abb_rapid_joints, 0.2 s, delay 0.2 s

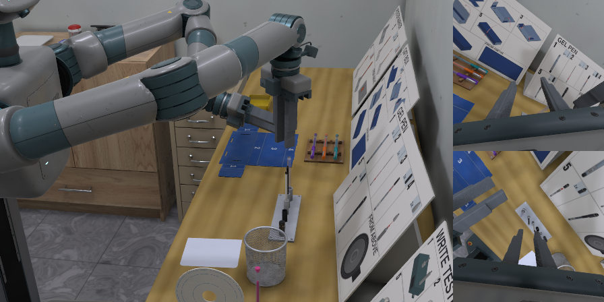R joints 108 5 -97 66 -71 93 -158, 679 27 197, -1 -1 -100, 62 -79 0, 26. L joints 102 43 -117 131 9 -72 -33, 691 156 160, 93 -16 -33, 9 -77 64, 58. Torso joints 572. Base. Camera 688 -1250 828, -10 88 -46, 99 9 -4
T_ROB_R: MoveAbsJ [108.0,5.5,-97.3,66.1,-71.4,92.8,-158.3], vmax, fine, tool0;
T_ROB_R: g_MoveTo 26.0;
T_ROB_L: MoveAbsJ [102.2,43.0,-116.5,131.4,9.2,-72.4,-32.7], vmax, fine, tool0;
T_ROB_L: g_MoveTo 58.0;
Set_torso [571.5];
Set_base [0.0,0.0,0.0];

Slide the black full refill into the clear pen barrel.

T_ROB_R: MoveAbsJ [108.2,4.2,-98.3,64.0,-71.0,91.8,-160.4], vmax, fine, tool0;
T_ROB_L: MoveAbsJ [90.9,52.5,-121.4,124.9,-42.3,-44.8,-40.4], vmax, fine, tool0;
T_ROB_L: g_MoveTo 46.0;
Set_base [0.1,0.1,0.0];
